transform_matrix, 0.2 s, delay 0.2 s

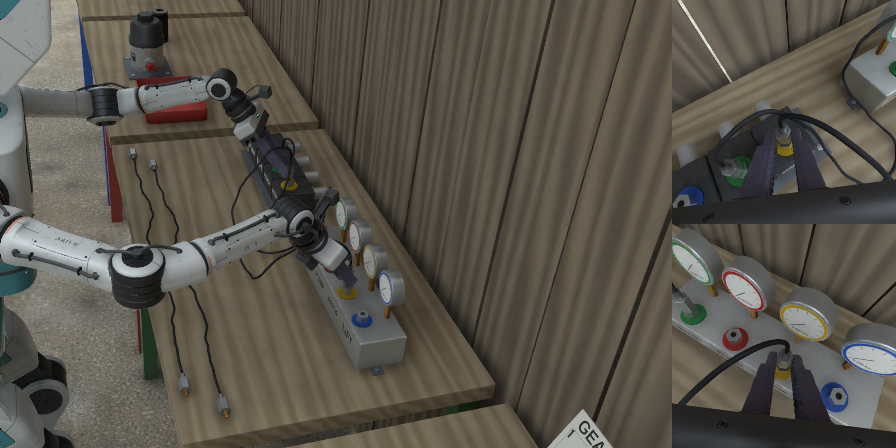R 724 -274 118, 56 24 -79, 38 -92 -1, 20. L 727 170 118, 56 -27 -78, -43 -90 1, 20. Base. Camera 175 -1520 1144, 32 77 -55, 94 -33 9
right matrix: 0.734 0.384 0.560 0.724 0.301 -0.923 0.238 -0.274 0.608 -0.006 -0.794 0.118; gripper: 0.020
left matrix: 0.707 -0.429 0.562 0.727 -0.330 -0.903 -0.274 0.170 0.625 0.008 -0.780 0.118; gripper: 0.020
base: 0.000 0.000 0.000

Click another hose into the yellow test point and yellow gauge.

right matrix: 0.789 0.263 0.555 0.723 0.213 -0.965 0.154 -0.274 0.576 -0.003 -0.818 0.094; gripper: 0.000
left matrix: 0.767 -0.310 0.561 0.725 -0.245 -0.951 -0.190 0.170 0.593 0.008 -0.805 0.093; gripper: 0.000
